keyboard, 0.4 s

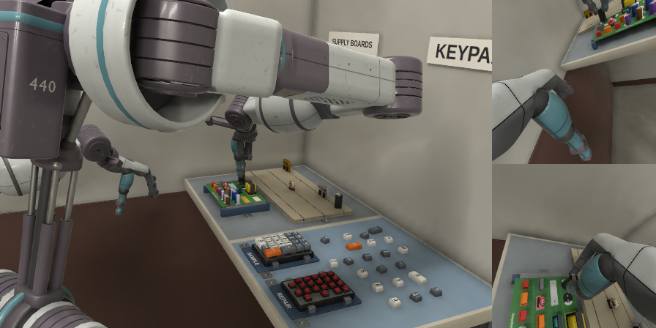R -6 453 1291, -1 100 3, 18 -3 98, 6, tips 21 40 153, 24 75 155, 9 56 79. L -332 542 1227, 1 100 5, -57 5 -82, 119, tips 21 14 152, 30 -130 154, 6 -130 154. Base. Camera 528, 1 32 95, 100 -2 0

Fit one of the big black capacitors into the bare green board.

R> f1 x6
